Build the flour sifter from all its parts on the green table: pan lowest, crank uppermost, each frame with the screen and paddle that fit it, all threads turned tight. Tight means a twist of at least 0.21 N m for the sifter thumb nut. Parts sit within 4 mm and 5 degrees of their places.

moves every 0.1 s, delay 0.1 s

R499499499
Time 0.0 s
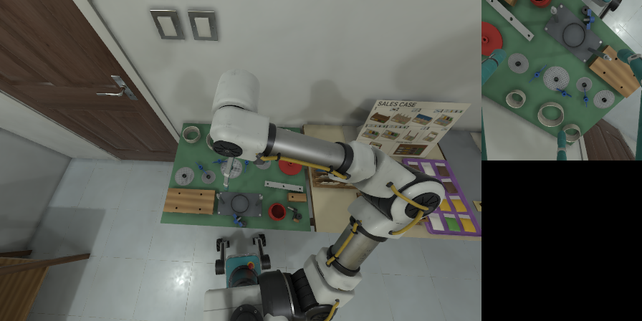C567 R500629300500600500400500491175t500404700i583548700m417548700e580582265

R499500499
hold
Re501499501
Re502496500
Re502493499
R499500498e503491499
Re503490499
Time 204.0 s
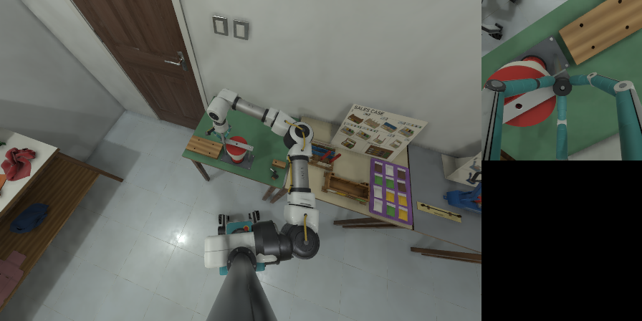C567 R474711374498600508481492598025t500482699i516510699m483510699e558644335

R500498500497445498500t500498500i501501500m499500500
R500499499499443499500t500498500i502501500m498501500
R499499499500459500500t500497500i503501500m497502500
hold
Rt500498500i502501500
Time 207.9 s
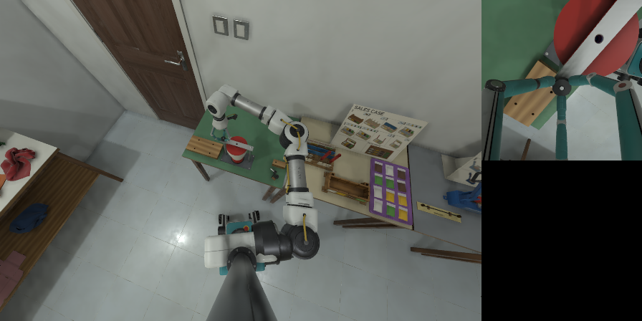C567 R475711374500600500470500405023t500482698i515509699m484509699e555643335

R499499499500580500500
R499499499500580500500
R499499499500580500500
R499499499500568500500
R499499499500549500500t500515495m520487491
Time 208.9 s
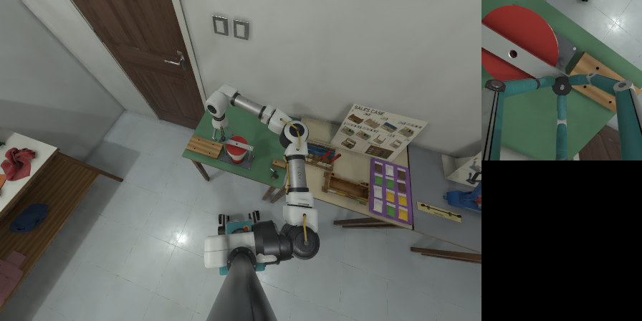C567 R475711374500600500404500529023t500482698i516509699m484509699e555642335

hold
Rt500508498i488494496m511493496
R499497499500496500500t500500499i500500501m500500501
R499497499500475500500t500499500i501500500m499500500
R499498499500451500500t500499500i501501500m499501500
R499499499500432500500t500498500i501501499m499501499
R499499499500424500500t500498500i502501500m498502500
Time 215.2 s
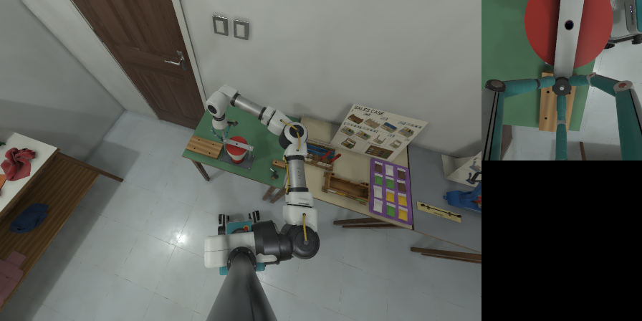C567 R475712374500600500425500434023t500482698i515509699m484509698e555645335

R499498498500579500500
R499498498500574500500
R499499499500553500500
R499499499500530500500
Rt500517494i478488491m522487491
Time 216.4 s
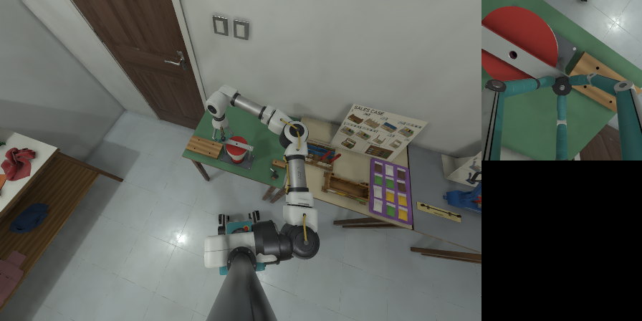C567 R475712374500600500404500529025t500482699i516510699m483510699e555643335

R499499499500432500500t500499499i501501499m499501499
R499499499500424500500t500498500i502501500m498502500
R499499498500421500500t500497500i502501500
R499499498501420500500i502501500
R499499498501420500500t500498500i502501500m499501500
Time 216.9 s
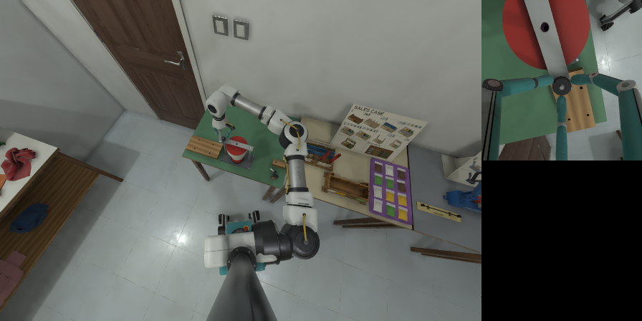C567 R475711374500600500415499448032t500478699i519512699m480511699e555644335

R499499499501420500500t500498501i502501501
R499499499500420499500m499501501
R499499499500420499500
R499499499500420500500t500499500
R499499499500420500500
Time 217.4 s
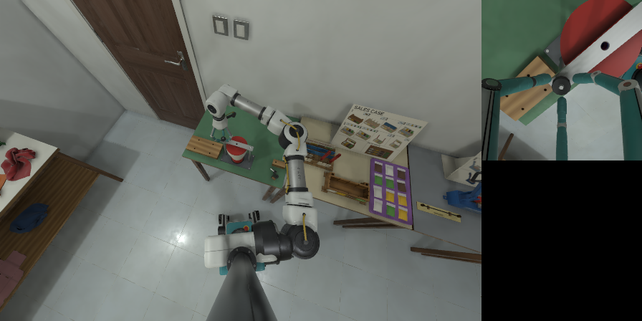C567 R475711374500600500509500400037t500475699i522513700m478513700e554645335

R500499499500420500500
R499499499501420500500
R499499498500420500500
R499499498500420500500
R499499499500420500500
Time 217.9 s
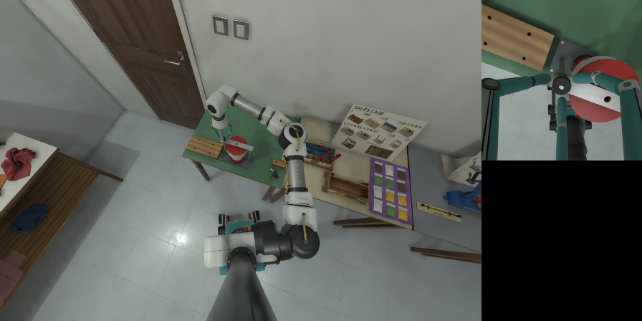C567 R475711374500600500594500465038t500474699i522513700m478513700e554646335

R499499499500420500500
R499498499500420500500
R500498499500420500500
R499499499500420500500
R499499499500420500500
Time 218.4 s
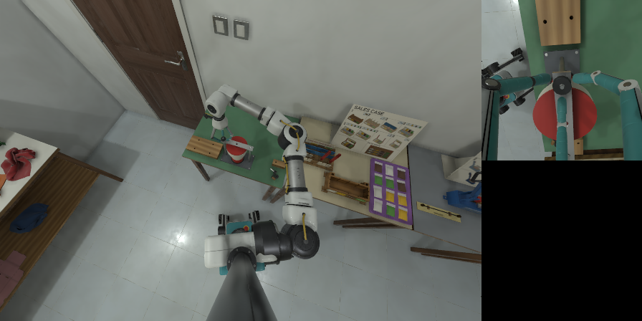C567 R475711374500600500573500568038t500474699i522513700m478513700e554647335

R499499499500420500500
R499499498500420500500
R499499498500420500500
R499499498500424500500
R499499499500444500500
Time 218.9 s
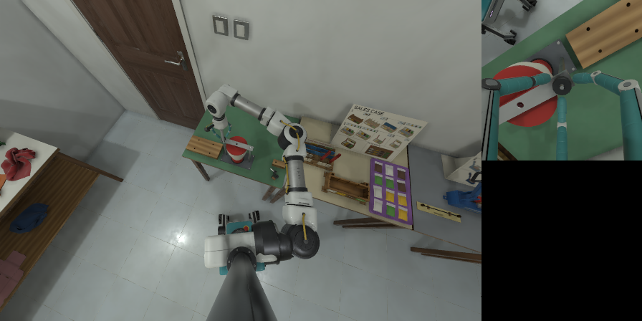C567 R475711374500600500471500596038t500474699i522513700m478513700e554647335

hold
hold
hold
hold
hold
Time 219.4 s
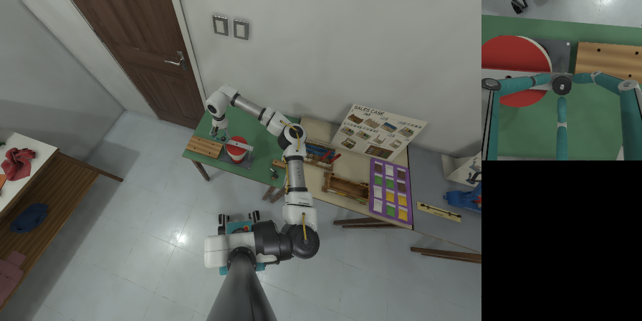C567 R475711374500600500429500570038t500474699i522513700m478513700e554647335

R500500499t500505500i496497500m505497500
hold
R500500499500502500500t500505500i496497500m505497500
R499500499500508500500t500503500i496498499m504497499
R499499498500528500500t500510497i486492495m514492495
R499499498500551500500t500516494i479488491m521487491
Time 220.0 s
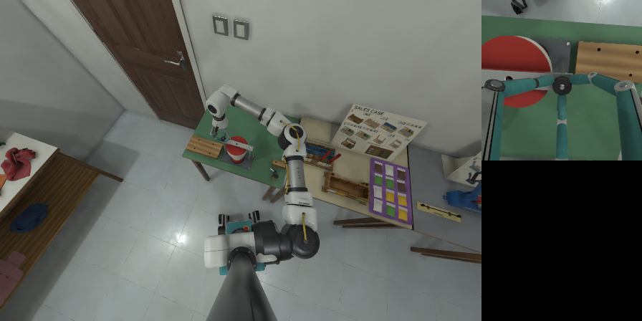C567 R475712374500600500431500572027t500480700i518510700m483510700e555648335

R499499498500568500500t500514495i481490493m519488492
R499499499500576500500t500512496m518488493
R499499499500579500500t500513496i480490493m519487492
R499499499500580500500t500514495i479490492m520487491
R499499499500580500500e499496500
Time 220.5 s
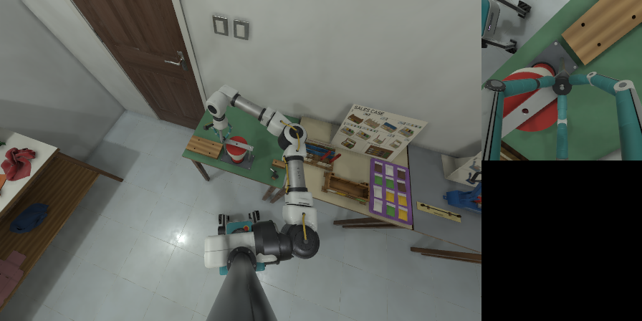C567 R475712374500600500509500600024t500482698i517509699m485510699e555648335

R499499499500580500500
R499498499500580500500t500516495i477489491m521486491
R499498499500580500500t500517494i475488490m523485490
R500498499500580500500
R500499499500580500500
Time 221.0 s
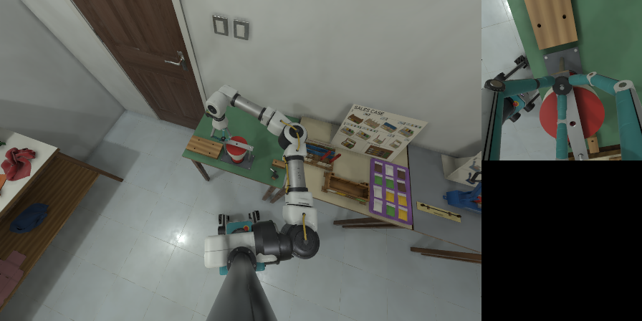C567 R475712374500600500593500536023t500482698i516509699m485509699e555646335

R500499499500580500500
R500499499500580500500
R499498499500580500500
R499498499500580500500t500518494
R499499498500580500500m524485489
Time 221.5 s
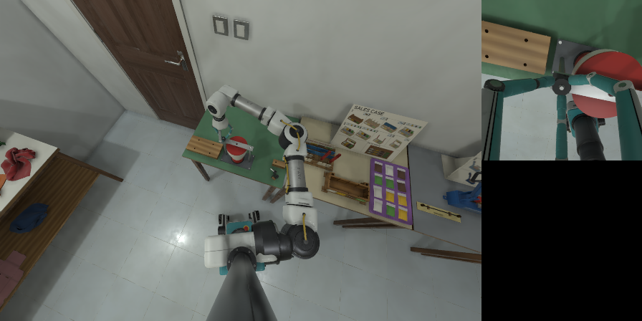C567 R475712374500600500573500432023t500482698i516509699m485509699e555646335

R500499498500580500500
R500499498500580500500
R500498499500580500500
R500498499500580500500
R500498499499580500500
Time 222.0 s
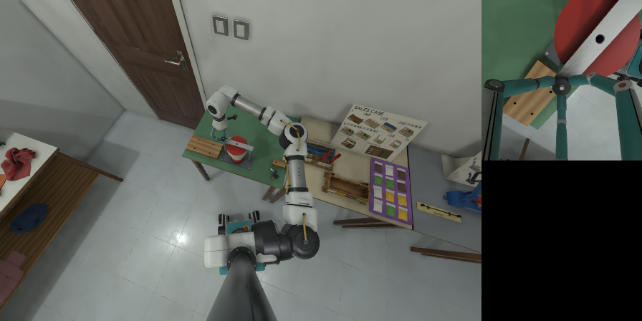C567 R475712374500600500471500404023t500482698i516509699m484509699e555645335

R499499498499580500500
R499499498500580500500
R499499498500578500500
R499498498500573500500
R500498498500552500500
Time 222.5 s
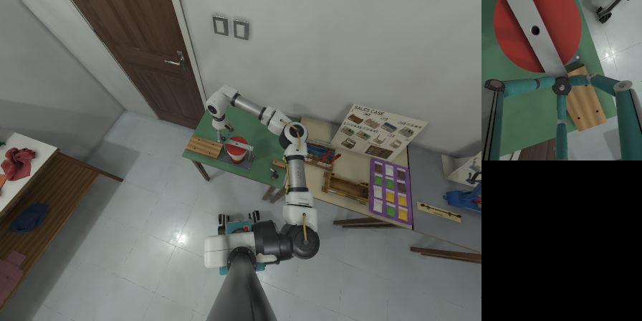C567 R475712374500600500401500483023t500482698i516509699m484509699e555645335

R500498499500529500500
hold
hold
R499498498500501500500
hold
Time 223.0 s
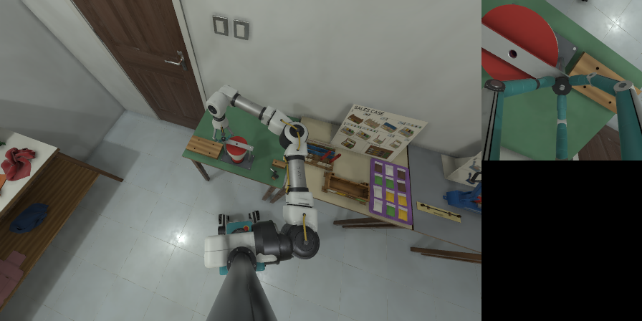C567 R475712374500600500404500528023t500482698i516509699m484509699e555644335

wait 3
Rt500513496i482490493m519489493
R499497498500496499500t500504499i494497498m507496498
R499497498500475499500t500499500i501500500m499500500
R499498499500451500500t500499500i501501500m499500500
R499498499500432500500t500498500i502500500m499501500
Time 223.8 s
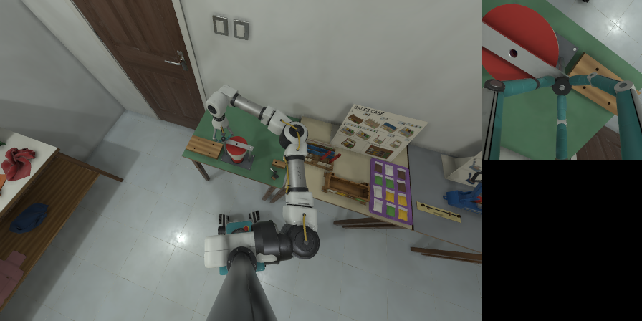C567 R475712374500600500403500523026t500481698i516510699m483509699e555644335

R500499499500424500500t500498500i502501500
R499499499500421500500t500498500i503501500m499502500
R499499499500421500500t500499500i502501500
R499499499500420500500
R499499499501420500500t500499500i501501500m498501499
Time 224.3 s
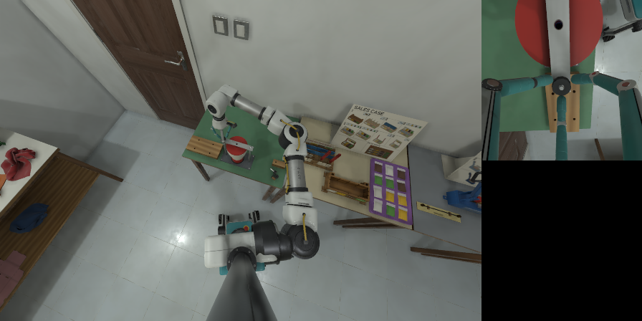C567 R475712374500600500429500430032t500478699i520512699m480511700e555645335

R499499499501420500500t500498501m498501500
R499499498501420500500t500498501i501501500
R499499499500420500500t500498500i501500500
R499499499500420500500t500499500
R499499499500420500500
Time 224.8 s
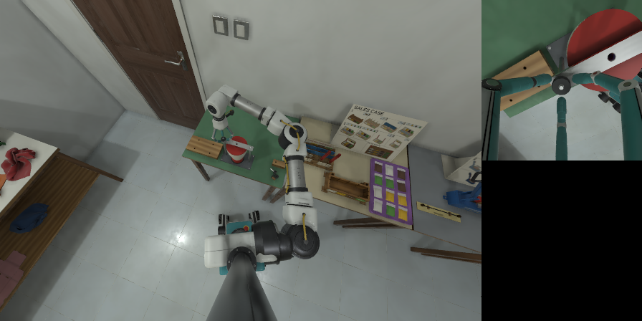C567 R475712374500600500532500405037t500476699i521513699m478512700e555646335

R499499499500420500500
R500499498501420500500
R500499499501420500500
R500499499500420500500
R499498499500420500500
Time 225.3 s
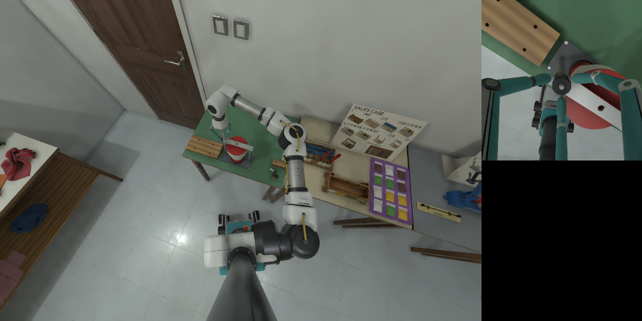C567 R475712374500600500599500487037t500475699i522512699m478512700e555647335

R499499498500420500500
R499499498500420500500
R499499498500420500500
R499499499500420500500
R499499499500420500500
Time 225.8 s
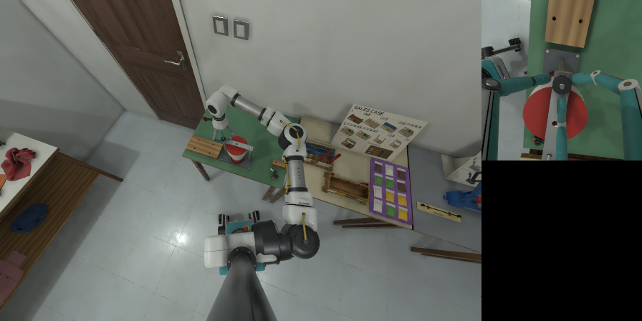C567 R475712374500600500555500583037t500475699i522512699m478512700e555647335

R499499499500420500500
R499499499500420500500
R499499499500425500500
R499499499500445500500
R499499499501469500500
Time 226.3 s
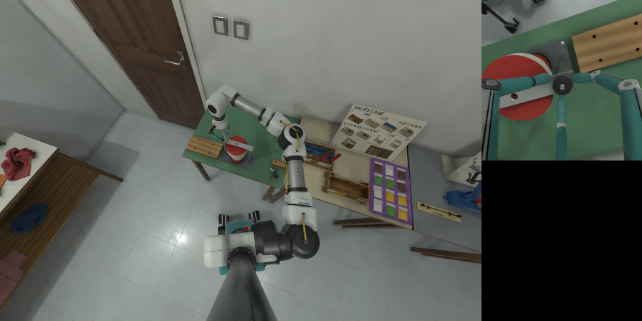C567 R475712374500600500450500587037t500475699i522512699m478512700e554648335

hold
hold
hold
hold
Rt500505500i496498500m505498500
hold
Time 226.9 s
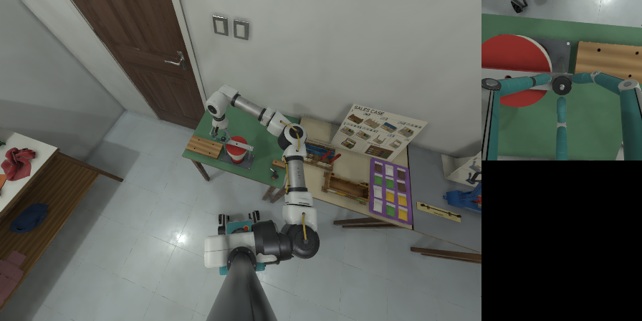C567 R475712374500600500429500570037t500475699i522512699m478512700e555648335

Rt500505500m505497500
Rt500505500i497498500m504497500
Ri497498500m500499500
R499500498t500501500i499500500m502499499
Rt500513495i485491494m517490493
Rt500521492i475485489m528484488
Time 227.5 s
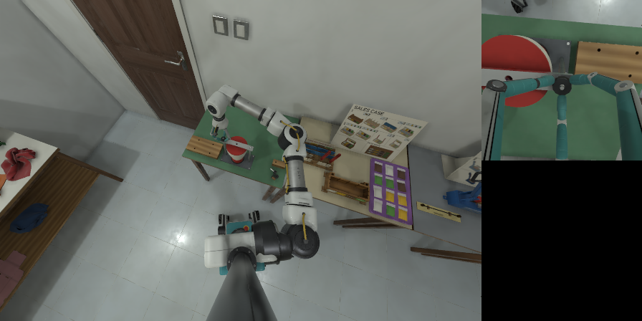C567 R475712374500600500429500570026t500481700i517510699m483510700e555648335

R499499499500501500500t500518493i478487491m524485490
R499499499500503500500t500517494
R499499499500517500500
R499499499500540500500i477487491
R499499499500561500500
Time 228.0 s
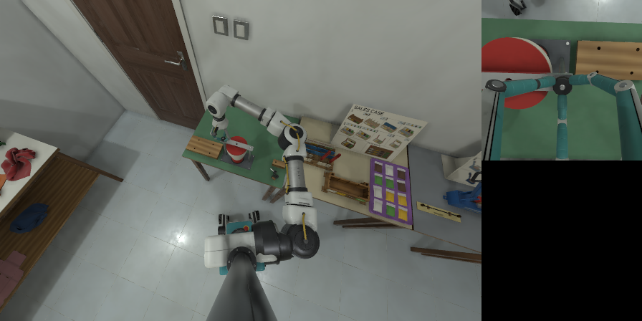C567 R475712374500600500436500577023t500483699i517509699m485510699e555648335

R499499499500574500500e499497500
R499499499500578500500
R499499499500580500500t500519493i475487490m524484489
R499499499500580500500t500522492i472486488m528482487
R499499499500580500500t500525491i468484486m531480485
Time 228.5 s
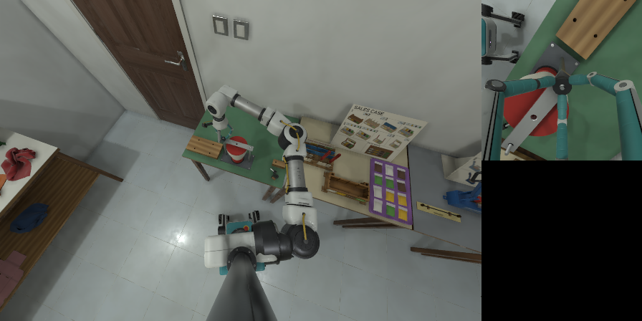C567 R475712374500600500531500595023t500483699i517509699m485510699e554647335

R499499499500580500500t500526490i467483485m533479484
R500499499500580500500
R500499499500580500500t500525490m532479484
R500499499500580500500
R500499499500580500500
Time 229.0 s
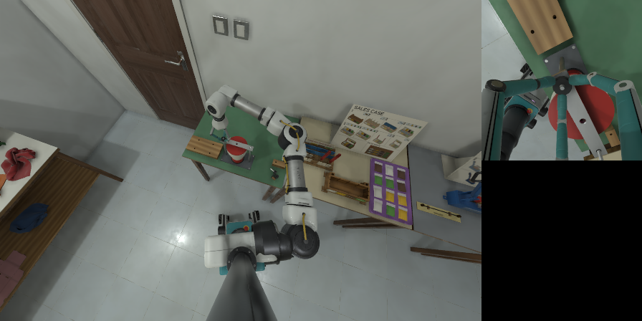C567 R475712374500600500599500514023t500483698i516509699m485509699e554647335

R500499499500580500500
R500499499500580500500
R500499499500580500500t500527490i466483484m533479483
R500499498500580500500
R500499498500580500500
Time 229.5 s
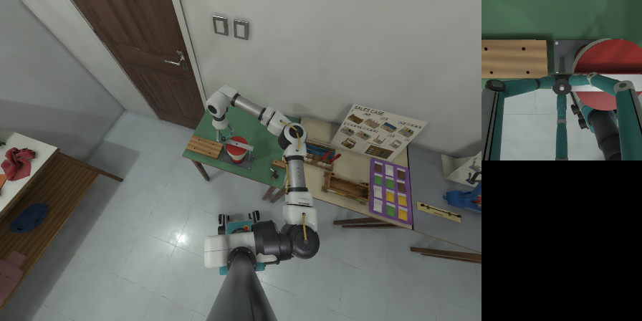C567 R475712374500600500556500417023t500483698i516509698m485509699e555647335

R500499498500580499500e498497500
R500499498500580499500
R500499498500580499500t500526490i468482485m534480484
R500499498500580500500
R500499498500579500500
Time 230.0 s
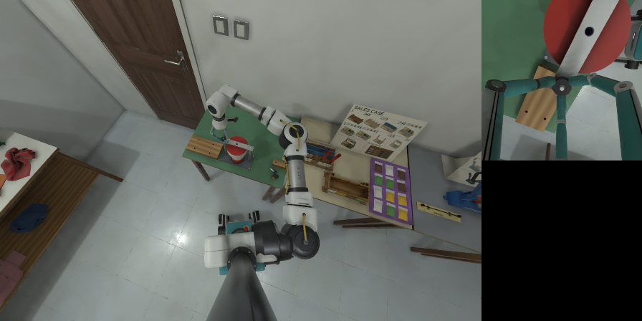C567 R475712374500600500451500413023t500483698i515510698m484509699e555645335

R499499498500579500500
R499499498500579500500
R499499498500578500500
R499499498500564500500
R499499498500541500500
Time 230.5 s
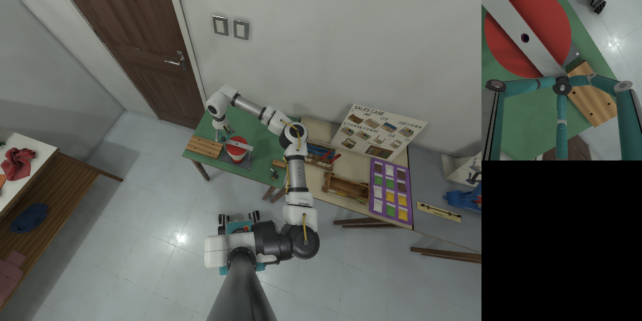C567 R475712374500600500400500504023t500483698i515510698m484509699e555645335

hold
hold
hold
hold
R499498499t500519494i476485490m526485489
R499497499500496500500t500506498i492495497m509495497
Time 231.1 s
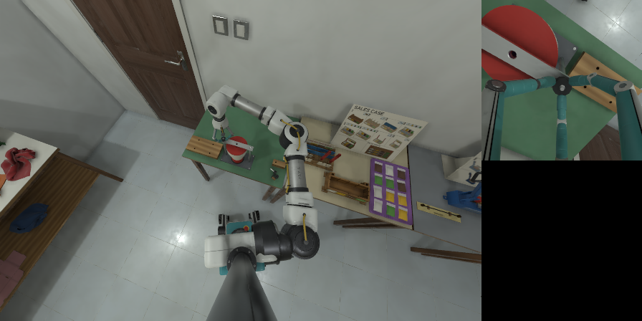C567 R475712374500600500404500529023t500483698i515510698m484509699e555644335

R499497499500475500500t500499500i500501500m499500500
R499498498500451500500t500499500i501501500m499501500
R499498499500432499500t500499500i501500500m499501500
R499499499500424499500t500498500i502500500m499502500
R499499499500421499500t500497500i503501500m498502500
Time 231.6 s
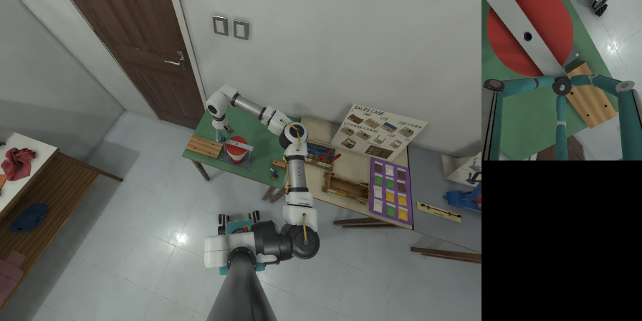C567 R475712374500600500403500478029t500480699i517511699m481510700e555645335

R499499499500420500500
R499499499500420500500t500498500i502501500m498502500
R499499499500420500500t500498501i502500501
R499499498500420500500m499501500
R499499498500420500500t500498500i501500500
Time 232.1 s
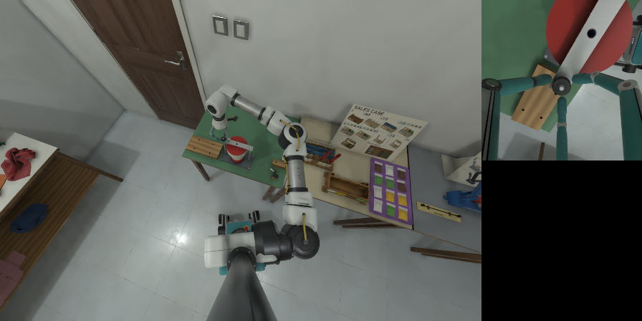C567 R475712374500600500477500403036t500476699i521512699m479513700e554646335

R499499498500420500500t500499500
R500499499500420500500
R499499499500420500500
R499499499500420500500
R499499499500420500500
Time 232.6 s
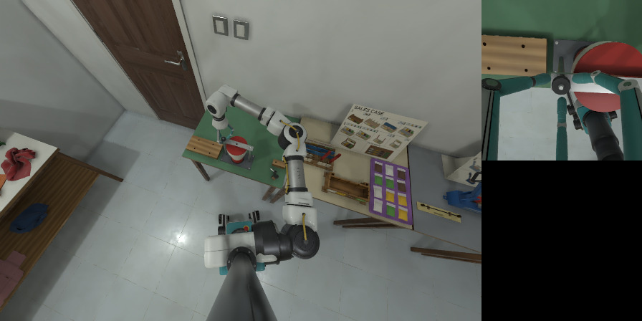C567 R475712374500600500577500436038t500475700i522512699m478513700e554646335

R499499499500420500500
R499499499500420500500
R499499499500420501500
R499499499500420501500
R500499499500420500500
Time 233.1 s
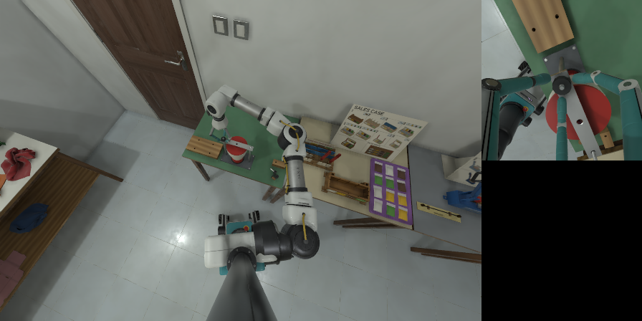C567 R475712374500600500591500541038t500475700i522512699m478513700e554647335

R500499498500420500500
R499499498500420500500
R499499498500420500500
R499499499500420500500
R499499499500420500500
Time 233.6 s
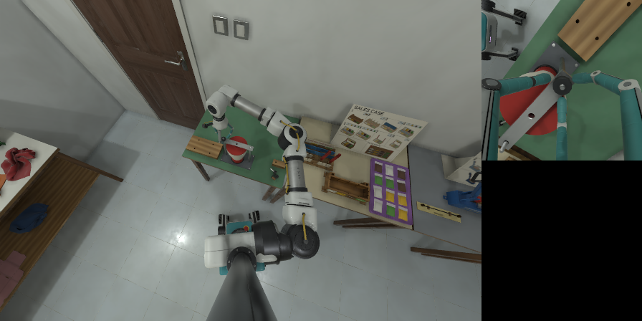C567 R475712374500600500503500600038t500475700i522512699m478513700e554648335

R499499499500424500500
R499499499500445500500
R499499499500469500500
hold
hold
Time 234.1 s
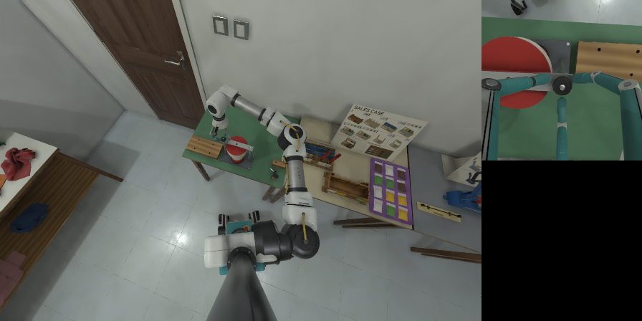C567 R475712374500600500430500571038t500475700i522512699m478513700e554648335

hold
hold
Rt500505500i496498500m505497500
hold
R499499499501502500500t500505500i496498500m505497500
R499499499501508500500t500505500i496498500m504497500
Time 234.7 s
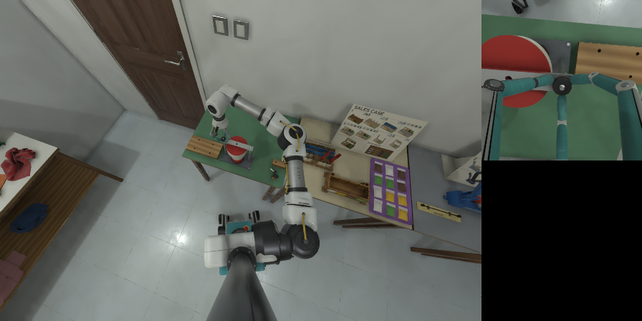C567 R475712374500600500429500570029t500479700i518511699m482511700e554648335

R499499499500529500500t500501500i500499500m501499500
R499499499500551500500t500509497i489494496m512493495
R499500499500569500500t500518493i477488491m523486490
R499499498500576500500t500522492i472486489m526483488e500497500
R499499498500579500500
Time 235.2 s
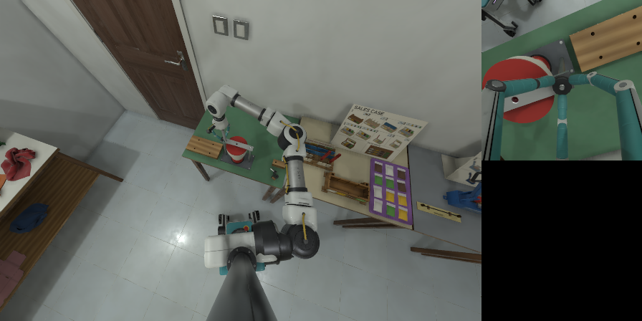C567 R475712374500600500477500597024t500482699i517509699m485510699e554648335

R499499499500580500500t500523491i470484486m530481486
R499499499500580500500i470484486
R500499499500580500500
R500499499500580500500t500524491i468483486m531480485
R500499499500578500500t500525491i467483485m532479484
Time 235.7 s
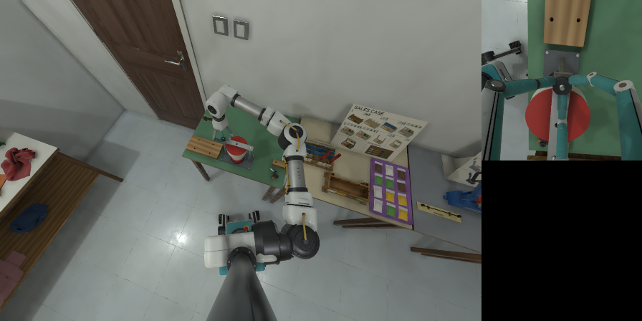C567 R475712374500600500576500564023t500483698i516509699m485510699e555647335

R500499499500571500500t500525490
R500498499500561500500
R500498499500553500500
R500499499500548500500
R500499499500546500500
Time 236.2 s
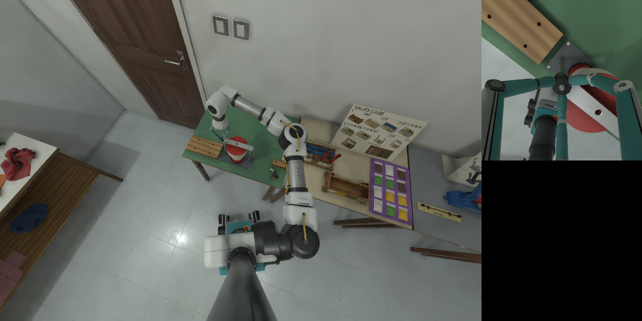C567 R475712374500600500598500479023t500483698i516509699m485509699e555647335

R500498499500545500500t500526490i466483484m533479483
R500498499500545500500
R500498499500544499500i465484484m532478483
R500498499500536499500
R500499499500493500500i463486484m530476484
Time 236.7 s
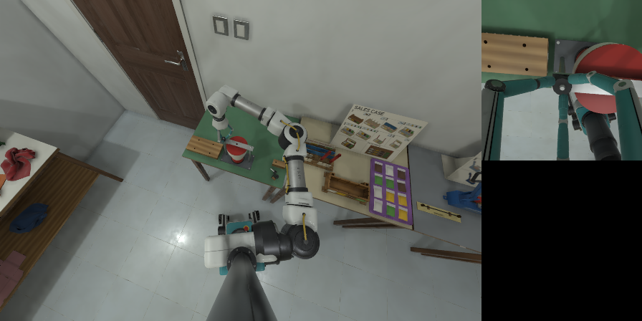C567 R475712374500600500567500426023t500483698i517507699m487511699e555646335

Ri462487483m529475484
hold
hold
hold
R499499498500504500500t500530487i460481480m538475479
